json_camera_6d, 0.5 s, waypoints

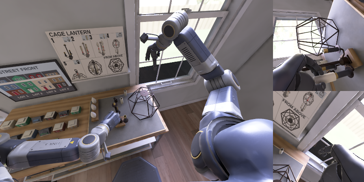R 87 -164 541, 0 68 73, -28 -71 65, 96, tips 15 -12 123, 24 105 124, 6 106 125, -10 40 66, -21 39 59. L -158 165 558, -43 -1 90, -82 42 -39, 17, tips 15 -30 125, 23 -60 126, 7 -63 126, -10 -43 56, -22 -42 51. Base. Camera 702, 0 -68 -74
{"right": {"position": [0.087, -0.164, 0.541], "rotation": [-0.961, 0.203, -0.189, -0.277, -0.706, 0.651], "gripper": 0.096, "thumb": [0.015, -0.012, 0.123], "index": [0.024, 0.105, 0.124], "middle": [0.006, 0.106, 0.125], "ring": [-0.010, 0.040, 0.066], "little": [-0.021, 0.039, 0.059]}, "left": {"position": [-0.158, 0.165, 0.558], "rotation": [0.378, 0.906, 0.188, -0.818, 0.423, -0.390], "gripper": 0.017, "thumb": [0.015, -0.030, 0.125], "index": [0.023, -0.060, 0.126], "middle": [0.007, -0.063, 0.126], "ring": [-0.010, -0.043, 0.056], "little": [-0.022, -0.042, 0.051]}, "base": [0.000, 0.000, 0.000]}

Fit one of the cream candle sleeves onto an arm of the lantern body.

{"right": {"position": [0.087, -0.164, 0.541], "rotation": [-0.961, 0.203, -0.189, -0.277, -0.706, 0.651], "gripper": 0.096, "thumb": [0.015, -0.012, 0.123], "index": [0.023, 0.106, 0.124], "middle": [0.006, 0.106, 0.125], "ring": [-0.010, 0.040, 0.066], "little": [-0.021, 0.039, 0.059]}, "left": {"position": [-0.157, 0.184, 0.578], "rotation": [0.378, 0.906, 0.188, -0.818, 0.422, -0.390], "gripper": 0.002, "thumb": [0.016, -0.044, 0.120], "index": [0.022, -0.054, 0.124], "middle": [0.006, -0.055, 0.123], "ring": [-0.011, -0.043, 0.056], "little": [-0.021, -0.041, 0.051]}, "base": [0.000, 0.000, 0.000]}
